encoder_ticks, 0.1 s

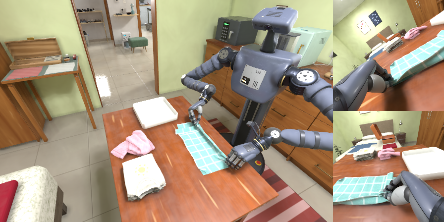R joints 33 43 -63 136 1 -82 122, 459 -76 49, 36 59 -73, 85 -53 0, 0, tips 15 39 124, 22 51 126, 2 47 126, -13 47 122, -28 48 109. L joints 51 68 -76 124 12 -40 74, 522 208 32, 34 -18 -92, -90 22 -38, 0, tips 13 -42 124, 22 -53 126, 3 -48 124, -12 -47 122, -28 -49 109. Torso joints 571. Base. Camera 1033 412 679, -47 -65 -60, -81 59 0
2426,2536,1332,3600,2064,1120,3435,0,15,39,124,22,51,126,2,47,126,-13,47,122,-28,48,109,2633,2825,1184,3463,2183,1588,2889,0,13,-42,124,22,-53,126,3,-48,124,-12,-47,122,-28,-49,109,571,0,0,2048

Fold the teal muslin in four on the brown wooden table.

2427,2532,1320,3608,2054,1104,3437,0,20,75,105,18,28,115,5,37,119,-13,46,122,-28,48,109,2617,2834,1186,3471,2158,1593,2904,0,20,-79,104,19,-29,115,5,-40,119,-12,-47,122,-28,-49,109,571,0,0,2048
